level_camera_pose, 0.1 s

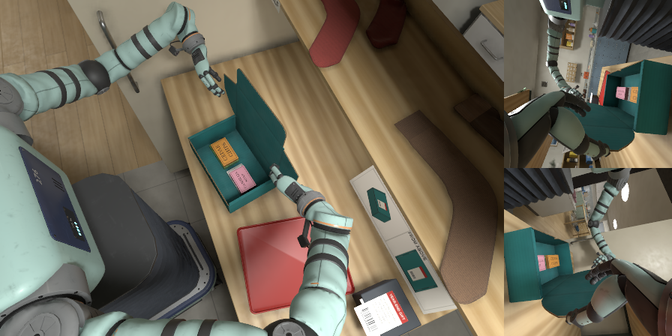R 101 715 279, 8 79 61, -79 -32 52, 60, tips 13 3 105, 18 75 105, 3 76 105. L -84 715 573, 59 78 -19, -11 31 94, 60, tips 12 -3 105, 18 -76 105, 3 -76 105. Base. Camera 912, 2 92 40, 100 -2 0
R525679320508579561421468552060t500500500i500500500m500500500 L479679393559578481489531594060t500500500i500500500m500500500 B500500500

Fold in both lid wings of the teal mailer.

R528679323509579561421469552060 L484679395559578481489531594061m500499500
